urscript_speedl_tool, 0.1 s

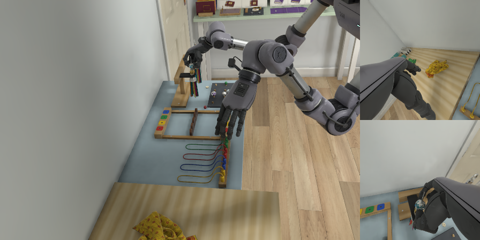R -27 735 1464, -28 91 -30, -65 5 76, 11, tips 15 28 108, 22 62 110, 5 45 63, -12 43 56, -28 40 51. L 87 605 809, -9 100 -1, 61 7 79, 96, tips 15 12 123, 26 -105 124, 5 -106 125, -16 -106 122, -40 -102 103. Base. Camera 934, -7 58 81, 99 11 0

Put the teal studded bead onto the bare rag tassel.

speedl(in_tool([0.002, -0.002, 0.003, 0.00, 0.00, 0.00]), a=5) # right
rq_move(255) # right
set_thumb([0.000, 0.000, 0.000]) # right
set_index([0.000, 0.000, 0.000]) # right
set_middle([0.000, 0.000, 0.000]) # right
set_ring([0.000, 0.000, 0.000]) # right
set_little([0.000, 0.000, 0.000]) # right
speedl(in_tool([0.000, 0.000, 0.000, 0.00, 0.00, 0.00]), a=5) # left
rq_move(0) # left
set_thumb([0.000, 0.000, 0.000]) # left
set_index([0.000, 0.000, 0.000]) # left
set_middle([0.000, 0.000, 0.000]) # left
set_ring([0.000, 0.000, 0.000]) # left
set_little([0.000, 0.000, 0.000]) # left
set_base([0.000, 0.000, 0.00])
